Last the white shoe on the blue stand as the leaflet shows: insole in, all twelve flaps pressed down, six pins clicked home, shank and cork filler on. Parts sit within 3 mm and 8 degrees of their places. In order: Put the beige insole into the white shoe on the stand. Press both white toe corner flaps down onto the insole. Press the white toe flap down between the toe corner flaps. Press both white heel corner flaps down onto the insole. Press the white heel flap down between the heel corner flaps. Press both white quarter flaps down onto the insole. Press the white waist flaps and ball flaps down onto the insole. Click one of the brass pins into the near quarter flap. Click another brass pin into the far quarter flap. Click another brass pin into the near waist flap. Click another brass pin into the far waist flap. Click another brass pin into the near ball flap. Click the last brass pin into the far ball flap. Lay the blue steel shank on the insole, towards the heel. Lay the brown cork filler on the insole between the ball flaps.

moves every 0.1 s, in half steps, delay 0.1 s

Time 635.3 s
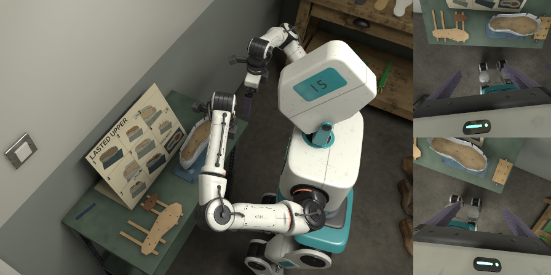C554 R545774490500600500532500595128e580741548 L513764422500600500533500595128e506727354

hold
B500500503
B500500511
B500500521
B500500532
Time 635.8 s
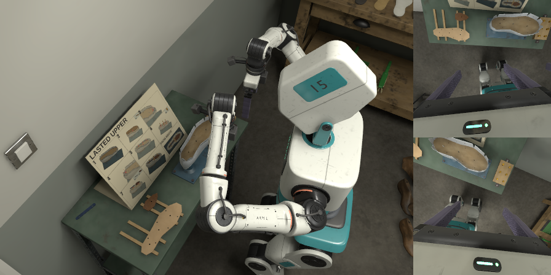C554 R543774488500600500529500596128e575741547 L513764419500600500530500596128e508727351

B500500542
R499500498 L501500498 B500500551
B500500559
B500500565
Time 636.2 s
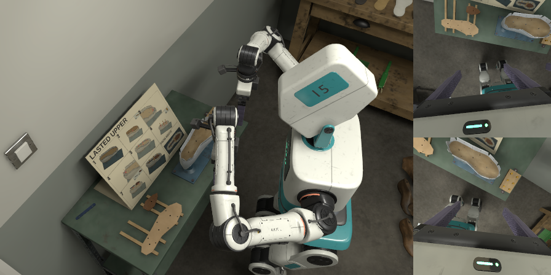C554 R533774478500600500515500599128e556741540 L514764405500600500515500599128e520727337

L501500498 B500500570
B500500575
B500500578
B500500578
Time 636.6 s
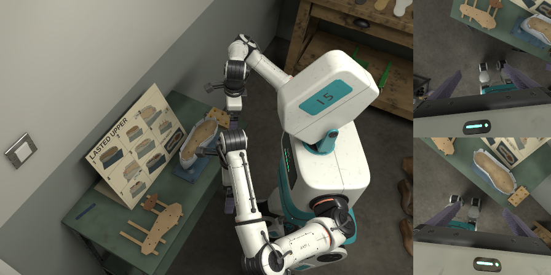C554 R522774460500600500492500600128e531741526 L520764385500600500492500600128e541727319

B500500577
R500500500 B500500575
B500500572
B500500567
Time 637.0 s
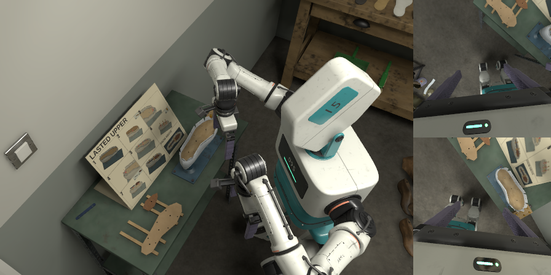C554 R515774439500600500469500595128e508741506 L531764366500600500469500595128e566727307

B500500560
B500500553
B500500544
R499500502 B500500535
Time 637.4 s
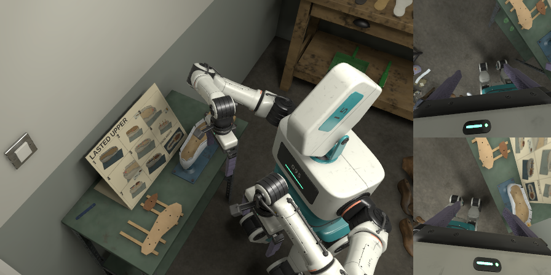C554 R513774424500600500454500589128e495741488 L541764354500600500454500589128e585727302

L498500501 B500500525
B500500514
R499500502 B502500504
B511500500
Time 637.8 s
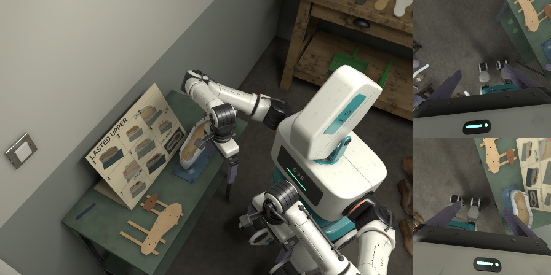C554 R513774419500600500450500586128e492741483 L544764351500600500450500586128e591727301

B526500500
R497502497 B540500500
B551500500
B557500501
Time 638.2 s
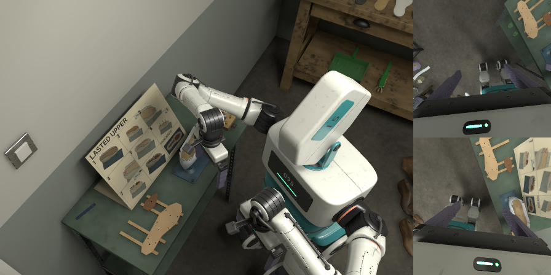C554 R502774413500600500450500586128e484741478 L533764344500600500450500586128e582727296

B558500501
B554500500
B546500500
B535500500
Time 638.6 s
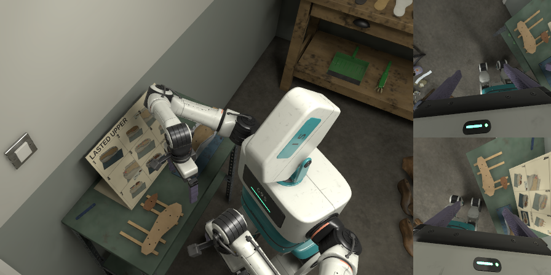C554 R480774400500600500450500586128e462741465 L511764332500600500450500586128e561727283

B521500500
hold
L503498503 B500500495
B499500487
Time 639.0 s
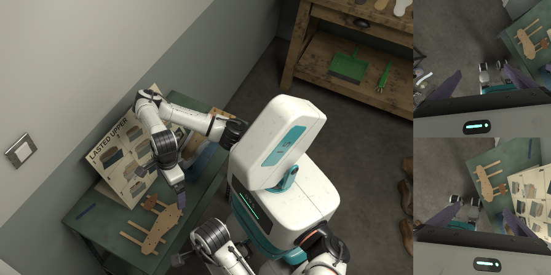C554 R474774397500600500450500586128e453741460 L504764328500600500450500586128e552727278

B500500479
B500500472
B500500465
R501500502 B501500457
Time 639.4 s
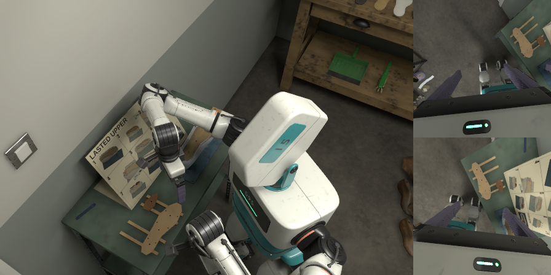C554 R475774405500600500457500590128e459741470 L499764334500600500457500590128e542727280

R499500502 L499500502 B501500450
L498500501 B500500444
B500500439
B500500434
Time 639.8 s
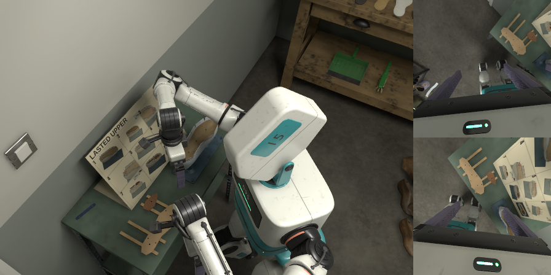C554 R476774418500600500471500596128e469741483 L490764345500600500471500596128e527727284

B500500430
B500500426
R501500502 B500500423
L499500502 B500500420
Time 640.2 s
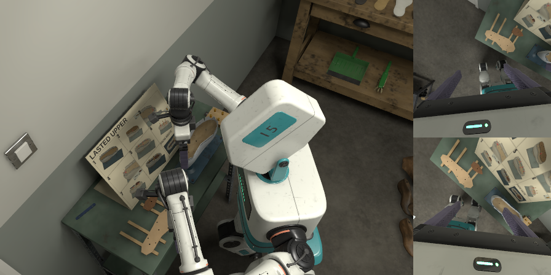C554 R483774438500600500492500600128e489741502 L481764363500600500492500600128e504727295

B500500419
B500500418
B500500418
B500500418
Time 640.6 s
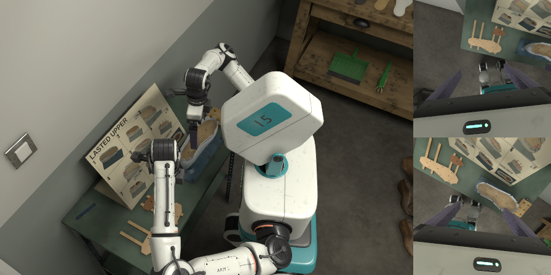C554 R496774457500600500517500598128e517741518 L475764386500600500517500598128e481727314

B500500420
B500500422
B500500425
B500500429
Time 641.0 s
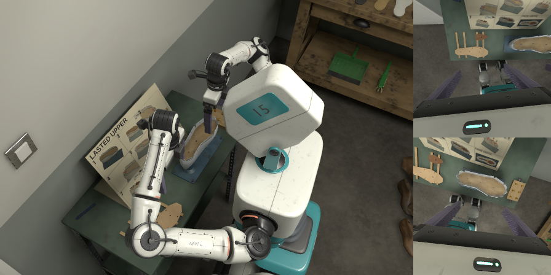C554 R515774474500600500543500590128e556741527 L475764411500600500543500590128e460727344

B500500433
L501500498 B500500438
B500500444
R498500499 B500500450
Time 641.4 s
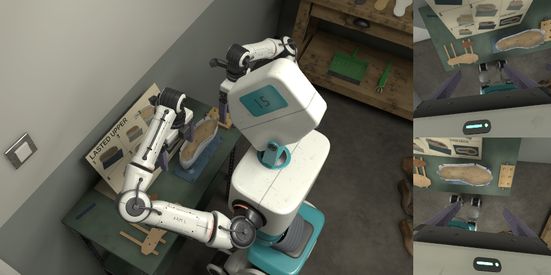C554 R531774483500600500560500580128e581741527 L479764428500600500560500580128e452727365

B500500456
B500500463
B500500471
B500500478
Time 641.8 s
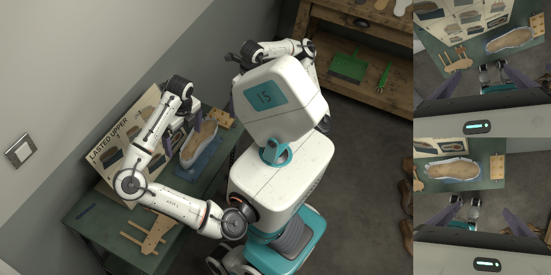C554 R541774487500600500569500573128e596741525 L483764438500600500569500573128e449727379

L499500498 B500500486
R498500499 B500500493
hold
hold
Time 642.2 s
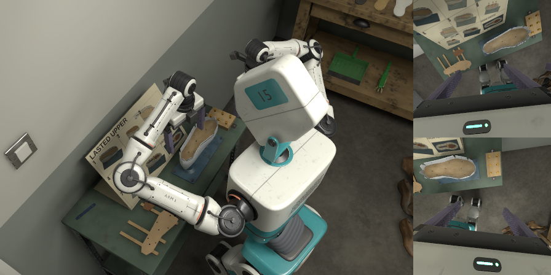C554 R543774487500600500571500571128e599741524 L484764440500600500571500571128e448727382

hold
hold
R498504508500508500460 L493512486500508500460e495500480
R494510517500516500460e515494500 L483526469500518500460e489502454
R491514525500526500460e521490497 L475540454500526500460e487502430
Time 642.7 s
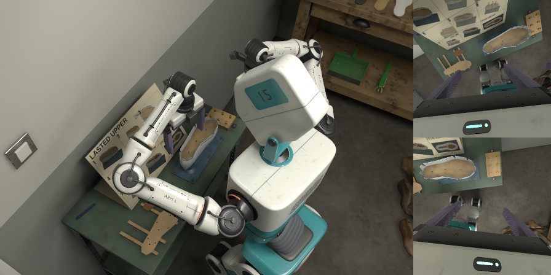C554 R543775489500600500573500568128e600740524 L483766438500600500574500568128e447727377

R489516532500532500500e524488496 L470550442500532500500e487506416
R488518536500534500471e524488496 L467556438500536500460e484524417
R487518534502534501500e520486495 L467556438500536500469
R487520534502534501500e518488496 L467554438498536499500
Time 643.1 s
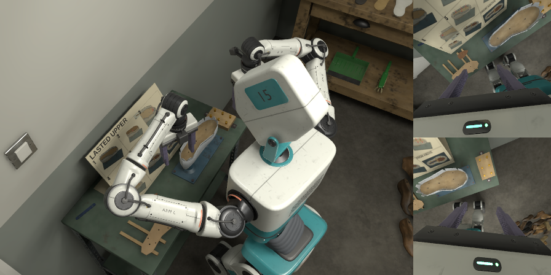C554 R541778495500600499586500551088e604738523 L478775427500600501586500550088e445730363

R487520536499534502500e511498499 L467554438498536499500
R488518536499536502500e510504501 L469554438500536500500
R488520536502536501500 L467554438500536500500
R489518534502534501500 L467554438498536501500
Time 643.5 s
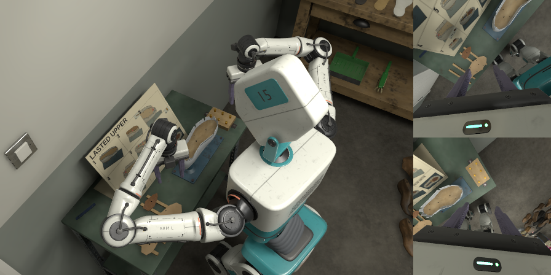C554 R537783503500600500597500523078e607738523 L469789412500600501598500521068e443744342

R487520534500534500500 L467556438498536501500
R487520536500534500500 L467556438499536502500
R487520534502534501500 L467554438500536500500
R489518534502534501500 L467556438500536500500
